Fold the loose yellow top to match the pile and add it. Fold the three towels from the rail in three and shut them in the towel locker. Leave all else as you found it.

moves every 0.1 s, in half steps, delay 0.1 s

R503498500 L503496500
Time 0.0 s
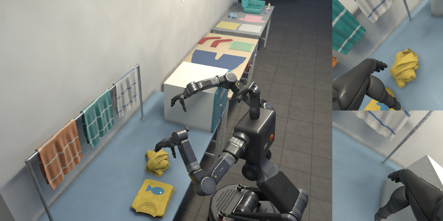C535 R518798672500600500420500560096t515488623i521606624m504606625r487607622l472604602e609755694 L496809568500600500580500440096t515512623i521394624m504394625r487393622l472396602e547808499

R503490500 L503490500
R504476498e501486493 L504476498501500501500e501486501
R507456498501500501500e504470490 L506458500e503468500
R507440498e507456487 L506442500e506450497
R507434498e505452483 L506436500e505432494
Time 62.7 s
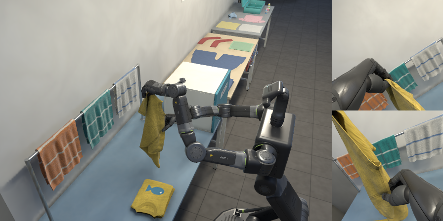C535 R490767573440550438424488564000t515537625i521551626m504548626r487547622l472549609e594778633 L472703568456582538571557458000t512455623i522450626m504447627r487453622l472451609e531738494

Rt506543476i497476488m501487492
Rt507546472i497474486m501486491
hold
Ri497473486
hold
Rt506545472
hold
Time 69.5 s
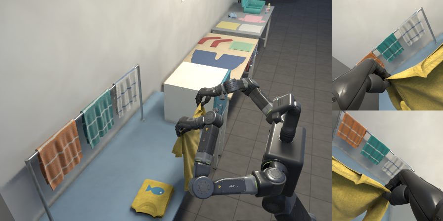C535 R544736591467594510411466531000t515540625i521551626m504548626r487547622l472549609e627733633 L516736528470594516582534454000t512455623i522450626m504446627r487453622l472451609e533747448

hold
hold
hold
hold
hold
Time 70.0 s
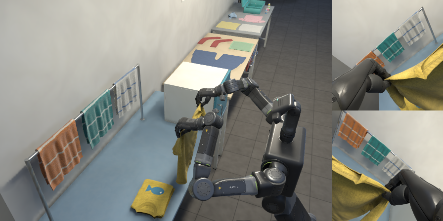C535 R544736588467594511411466531000t515540625i521551626m504548626r487547622l472549609e626732632 L516735525470594517582534454000t512455623i522450626m504446627r487453622l472451609e533747447

hold
hold
hold
R516498507 L516496507e502482504
R532498519500502497500 L532498519499498499500e500468508
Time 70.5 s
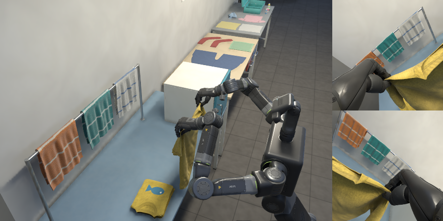C535 R544736589467594511411466531000t515540625i521551626m504548626r487547622l472549609e626732632 L516736526470594517582534454000t512455623i522450626m504446627r487453622l472451609e533747447

R552500532497502494500 L553498534497498494500e502452518
R568500542497502492500 L569502543496498493500e505438530
R578504548497504492500 L577504550496496493500e508430538
R579506550497504492500 L579506550494496492500e513426542
R572510546495504490500 L572510546495496490500e515432542
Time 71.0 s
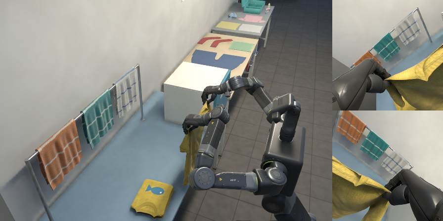C535 R556737596472595510410470533000t515540625i521551626m504548626r487547622l472549609e638734637 L528736534473595514584530455000t512455623i522450626m504446627r487453622l472451609e534735452

R561512538497504489500 L561514538495496490500e518438533
R542514523497504489500 L542516526495496490500e515454522
R526518511498504490500 L527518512495496490500m502518490e510470515
R511526502497502492500 L511528502497498492500e506484500
R504538498498500493500 L504540498498500493500e504490490
